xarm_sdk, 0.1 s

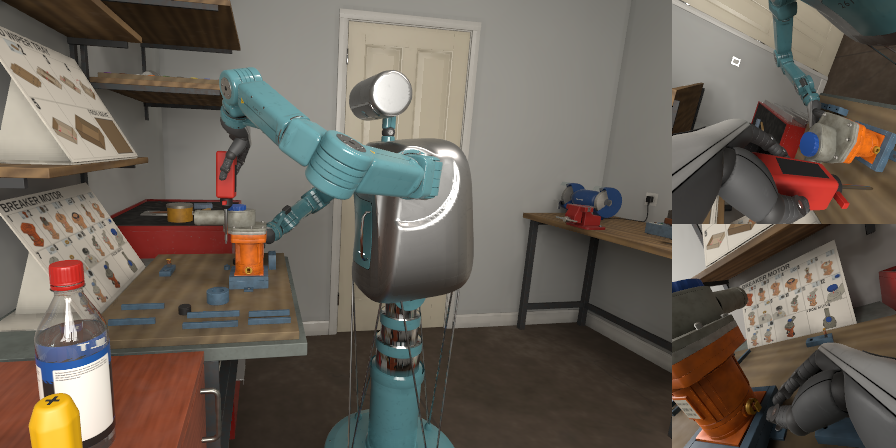R 458 -40 67, 4 89 -46, 100 -5 0, 0, tips 15 38 124, 16 56 126, 6 44 75. L 504 146 324, 39 -11 -91, 21 98 -3, 36, tips 16 -21 124, 22 -72 125, 5 -71 126. Base. Camera 420 1113 392, -18 -97 -19, -98 17 3
right.set_servo_cartesian([458.1, -40.5, 67.5, -179.5, -62.8, 86.7])
right.set_gripper_position(0)
right.move_thumb(15.1, 37.8, 124.3)
right.move_index(16.5, 56.0, 125.7)
right.move_middle(6.4, 43.5, 74.7)
left.set_servo_cartesian([504.5, 146.1, 323.6, -177.9, 24.0, 169.0])
left.set_gripper_position(321)
left.move_thumb(16.0, -20.5, 124.2)
left.move_index(21.9, -72.2, 125.5)
left.move_middle(4.6, -71.5, 125.5)
base.move(0.0, 0.0, 0.0)

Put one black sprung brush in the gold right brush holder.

right.set_servo_cartesian([459.4, -47.2, 69.0, -180.0, -61.9, 88.7])
right.set_gripper_position(3)
right.move_thumb(15.7, 38.3, 124.9)
right.move_index(16.4, 55.9, 125.7)
right.move_middle(6.4, 43.5, 74.8)
left.set_servo_cartesian([504.0, 146.0, 324.8, -177.9, 24.1, 169.0])
left.set_gripper_position(187)
left.move_thumb(18.1, -47.5, 116.3)
left.move_index(21.0, -53.7, 120.3)
left.move_middle(4.5, -64.5, 123.5)
base.move(0.1, 0.1, 0.0)
